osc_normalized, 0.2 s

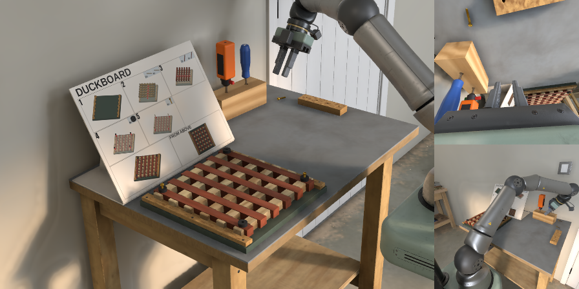R 632 -125 136, 4 54 -84, -100 10 1, 23. Base. Camera -463 1446 897, 58 -67 -46, -77 -64 -4

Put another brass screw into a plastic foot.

[0.219, -0.252, -0.106, -0.146, 0.011, -0.087, 0.58, 0.000, 0.000, 0.000]
